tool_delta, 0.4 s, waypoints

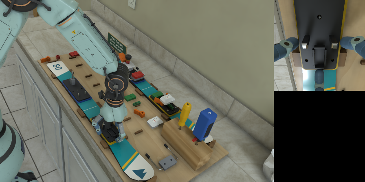R 0 707 633, 0 100 0, 99 0 11, 72, tips 0 -45 146, 40 22 146, -36 21 145. Base. Camera 750, 8 62 78, 99 -13 0

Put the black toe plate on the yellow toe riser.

R514493469501501496503t500500500i499500500m496502502 B500500500
